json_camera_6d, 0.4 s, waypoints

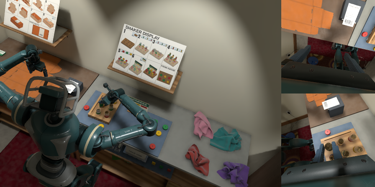R -267 49 1700, -63 23 74, 47 -65 60, 25. L -677 -125 1643, -12 63 77, 91 37 -16, 110. Base. Camera 1566, 12 -63 -77
{"right": {"position": [-0.267, 0.049, 1.700], "rotation": [-0.614, -0.729, -0.303, 0.472, -0.646, 0.600], "gripper": 0.025}, "left": {"position": [-0.677, -0.125, 1.643], "rotation": [0.391, -0.680, 0.620, 0.913, 0.375, -0.163], "gripper": 0.110}, "base": [0.000, 0.000, 0.000]}

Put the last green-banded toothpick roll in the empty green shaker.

{"right": {"position": [-0.290, 0.056, 1.712], "rotation": [-0.611, -0.730, -0.306, 0.472, -0.646, 0.600], "gripper": 0.019}, "left": {"position": [-0.677, -0.124, 1.643], "rotation": [0.390, -0.680, 0.620, 0.913, 0.375, -0.164], "gripper": 0.110}, "base": [0.000, 0.000, 0.000]}
